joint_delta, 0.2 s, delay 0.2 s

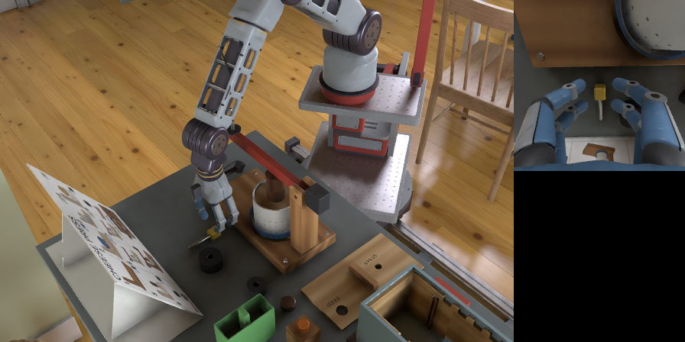R joints 20 44 94 0 42 -76, 851 -210 56, 0 0 -100, 56 83 0, 38, tips 18 -27 146, 18 27 147, -18 26 146, -18 -26 146. Torso joints 404. Base. Camera 1705 223 1087, -69 -26 -68, -30 95 -5

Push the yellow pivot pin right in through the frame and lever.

R499506502500490501501t500500500i500501499m500500500r500499499 B500500500
